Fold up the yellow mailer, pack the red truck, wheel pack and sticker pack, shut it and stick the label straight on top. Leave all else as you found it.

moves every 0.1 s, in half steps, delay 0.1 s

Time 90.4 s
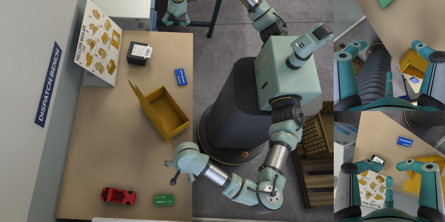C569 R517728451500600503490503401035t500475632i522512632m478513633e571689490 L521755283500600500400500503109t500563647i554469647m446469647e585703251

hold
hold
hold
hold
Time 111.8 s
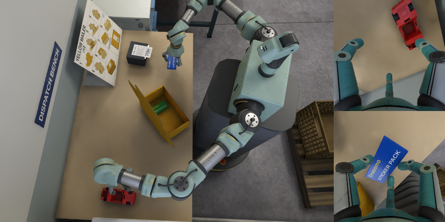C569 R518801443500600500600500493053t500453647i522517639m477517638e563727496 L448781272501600500483500401125t500571647i561465647m439465647e518719260

Ri500492499 L490574414
L495552438
L499526466
hold
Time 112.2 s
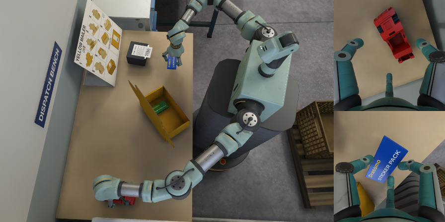C569 R518801443500600500600500493053t500452647i522517639m478517638e563727496 L446793259501600500483500401125t500571647i561465647m439465647e517725261

hold
hold
hold
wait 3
L504496501
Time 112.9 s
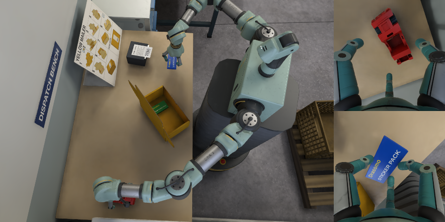C569 R518801443500600500600500493053t500452647i522517639m478517638e563727496 L446793258500600500483500401125t500571647i561465647m439465647e516726261

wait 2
R497492486500516500500t500521495i495488495m507487494 L503522497t500491500i494503500m507504500
R488486472500532500500t500523495i493487495m508486494 L504550493500498500500t500487500i490505500m510506500
R481480458500546500500 L502572491m510506500
R478480456500550500500m508486494 L501578493i491505500m510506500
R478480456500550500500 L501566496499498501500t500497500i491506500m510506500
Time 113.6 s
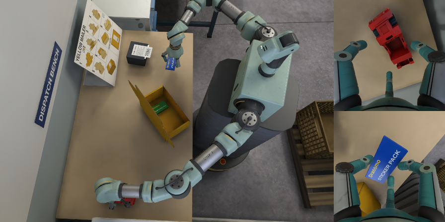C569 R516799440500600500598500480052t500452647i521517639m478517637e560727494 L446800257501600500484500401105t500559647i553469647m447470647e516729262

R479480458500552500500t500520496i498489497m503488496 L503550500t500497500i491506500m510506500
R477478460499552501500t500515498i504493500m498491499 L504530501t500494499i490506499m510506498
R479478458499552501500t500511498i508495501m494494500 L506516503t500492500i490506496m509505496
R474478457499550501500t500509499i511497502m492496501 Lt500491500i496502500m504502499
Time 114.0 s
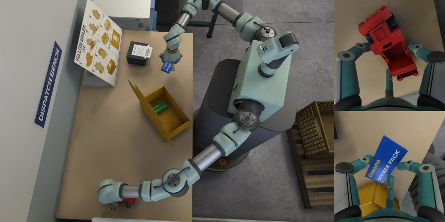C569 R512796433500600500588500453051t500452647i520516639m479516637e554728489 L446810257500600500485500401085t500555647i543476647m459476646e515734264

R474478454500550500500t500507499i510498502m491498502 Lt500504500i495503497m503502498
R473476453500550500500t500513498i500494498m499495499 Lt500497500i493505500m506505500
R473476450500552500500t500519496i487489493m510490494 Lt500489499i484511496m515511496
R472474447501552501500t500522495i482487490m516488491 Lt500478497i478514493m522514492
